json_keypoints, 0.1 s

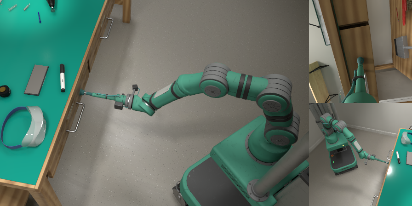R 711 524 39, 71 71 0, 0 0 -100, 0. Camera -97 825 1276, 40 -37 -84, -58 -81 8
{"arm": {"points": [626.2, 439.6, 39.0, 711.1, 524.4, 48.8, 711.1, 524.4, 28.8]}}

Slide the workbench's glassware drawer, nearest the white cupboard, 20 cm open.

{"arm": {"points": [629.0, 443.4, 39.8, 713.9, 528.2, 49.7, 713.9, 528.2, 29.7]}}
